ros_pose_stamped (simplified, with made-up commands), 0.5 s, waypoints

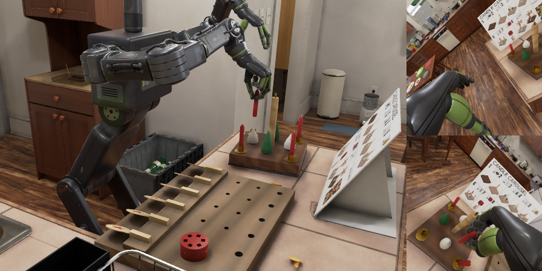R 473 7 216, -2 3 -100, 98 21 -1, 3, tips 14 36 124, 25 57 126, 6 51 125, -11 43 55, -22 42 51. L 340 341 321, 0 0 -100, -100 0 0, 96, tips 15 12 123, 21 -106 124, 4 -106 125, -13 -107 122, -28 -104 102. Base. Camera 813 -1186 563, -37 85 -37, 91 41 3
right_pose: {position: {x: 0.4728, y: 0.0073, z: 0.2161}, orientation: {x: -0.627, y: -0.778, z: -0.008, w: 0.018}}
right_gripper: {position: 0.0028}
right_thumb: {thumb_x: 0.0143, thumb_y: 0.0361, thumb_z: 0.1240}
right_index: {index_x: 0.0245, index_y: 0.0573, index_z: 0.1257}
right_middle: {middle_x: 0.0059, middle_y: 0.0506, middle_z: 0.1247}
right_ring: {ring_x: -0.0105, ring_y: 0.0434, ring_z: 0.0555}
right_little: {little_x: -0.0221, little_y: 0.0418, little_z: 0.0508}
left_pose: {position: {x: 0.3400, y: 0.3409, z: 0.3206}, orientation: {x: 0.708, y: -0.707, z: -0.001, w: 0.001}}
left_gripper: {position: 0.0960}
left_thumb: {thumb_x: 0.0150, thumb_y: 0.0120, thumb_z: 0.1231}
left_index: {index_x: 0.0211, index_y: -0.1057, index_z: 0.1242}
left_middle: {middle_x: 0.0040, middle_y: -0.1062, middle_z: 0.1253}
left_ring: {ring_x: -0.0125, ring_y: -0.1069, ring_z: 0.1215}
left_little: {little_x: -0.0281, little_y: -0.1044, little_z: 0.1022}
base: {forward: 0.0000, left: 0.0000, turn_left: 0.000}

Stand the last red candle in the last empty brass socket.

right_pose: {position: {x: 0.4454, y: 0.0980, z: 0.1716}, orientation: {x: -0.627, y: -0.779, z: -0.008, w: 0.019}}
right_gripper: {position: 0.0000}
right_thumb: {thumb_x: 0.0163, thumb_y: 0.0452, thumb_z: 0.1210}
right_index: {index_x: 0.0222, index_y: 0.0479, index_z: 0.1218}
right_middle: {middle_x: 0.0060, middle_y: 0.0503, middle_z: 0.1246}
right_ring: {ring_x: -0.0107, ring_y: 0.0431, ring_z: 0.0555}
right_little: {little_x: -0.0214, little_y: 0.0413, little_z: 0.0511}
left_pose: {position: {x: 0.3402, y: 0.3411, z: 0.3204}, orientation: {x: 0.708, y: -0.707, z: -0.001, w: 0.001}}
